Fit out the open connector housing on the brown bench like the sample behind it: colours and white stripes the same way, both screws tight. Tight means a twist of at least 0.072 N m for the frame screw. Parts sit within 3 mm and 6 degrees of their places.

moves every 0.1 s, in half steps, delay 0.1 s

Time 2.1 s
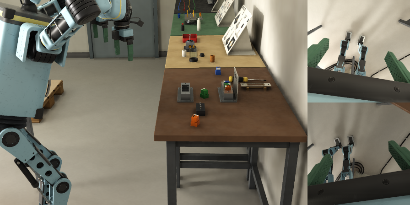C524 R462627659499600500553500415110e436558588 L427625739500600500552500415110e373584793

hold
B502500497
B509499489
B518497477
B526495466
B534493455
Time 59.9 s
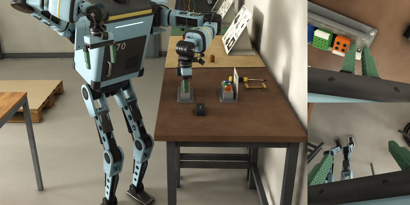C524 R440627633500600501422500437110e366558650 L533680687500600500516500401013e574613751

L500500500500430500500e500502502
hold
L500500500500496500500
hold
L500500500
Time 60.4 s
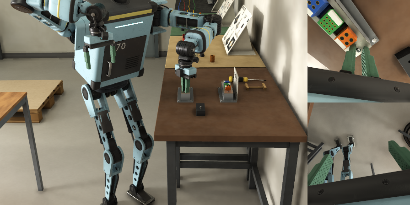C524 R440627633500600501422500437110e366558650 L533680687500600500556500417013e574614751

L500500500500510500487
L500500500500550500500
L500500500500592500500
L500500500500612500500e500490498
L500500500500618500500
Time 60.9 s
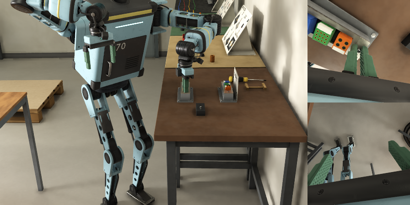C524 R440627633500600501422500437110e366558650 L533680687500600500513500401008e574614751

L500500500500618500500
L500500500500618500500e500490498
L500500500500618502500
L500500500502616500500
L500500502502616500500e500492498
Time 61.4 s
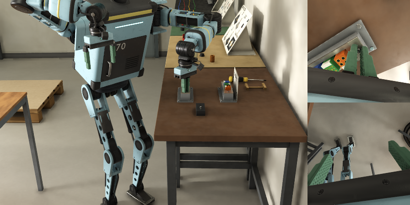C524 R440627633500600501422500437110e366558650 L532680687500600499417500444008e574611751

L500500502500618500500
L502500502500618500500
L502500502502618500500e500492498
L502500502502616500500
L502500502500616500500
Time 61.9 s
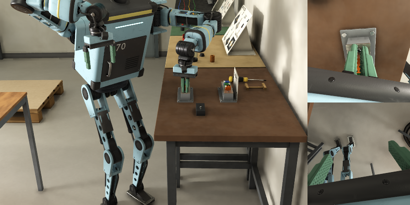C524 R440627633500600501422500437110e366558650 L532680687500600500412500548008e574610750

L502498502500616500500e500492500
L504498500500618500500
L504498500500618498500
L504498500500616498500e498492498
L504498500500618500500
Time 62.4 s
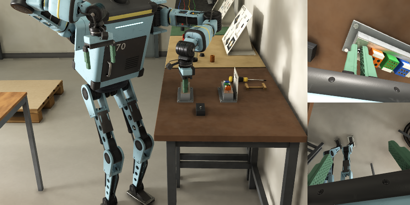C524 R440627633500600501422500437110e366558650 L532680687500600500501500600008e574609750

L504498500500618500500
L504498500500616500500e500492498
L504498498500616498500
L504498498498616498500
L502498498498618500500e500494500
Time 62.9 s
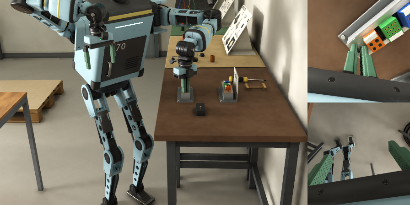C524 R440627633500600501422500437110e366558650 L532680687500600500590500545008e573608750

L502498498500618500500
L502498498500610500500
L502498498500568500500
L502498498500524500500
hold
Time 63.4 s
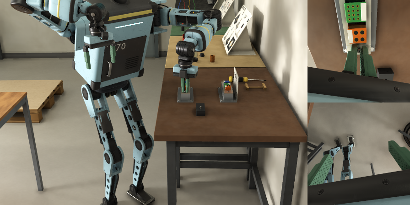C524 R440627633500600501422500437110e366558650 L532681687500600500592500462008e573607750

hold
L502498498498450500514e500494500
L502498498498402498505
L500500500500382500500
L498502500500382500500e500502500
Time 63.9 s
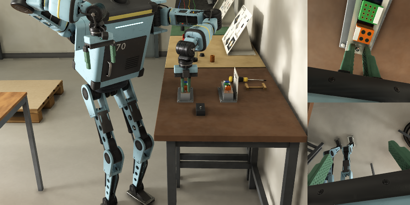C524 R440627633500600501422500437110e366558650 L533680687500600500600500507013e573607750

L500500500500382500500
L500500500500382500500
L500502502500382500500e500502500
L500500500500384498500
L498498500500384498500
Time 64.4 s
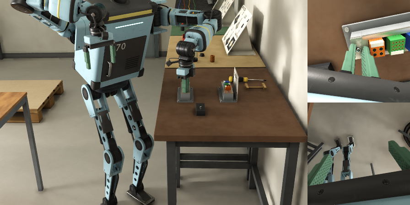C524 R440627633500600501422500437110e366558650 L533680687500600500539500592013e574608750

L500500500500382500500e500504500
L500500500500382500500
L500500500500382500500
L500500500500382500500e500504500
L500500500500382500500
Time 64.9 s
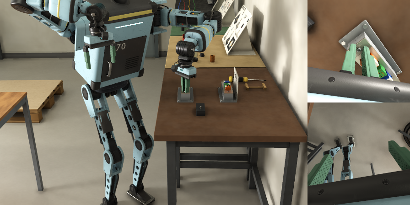C524 R440627633500600501422500437110e366558650 L532680687500600500436500577013e574609750

L500500500500382500500
L500502500500384500500e500504500
L500500500500382498500
L500500500500382498500
L500500500500382500500e500504502
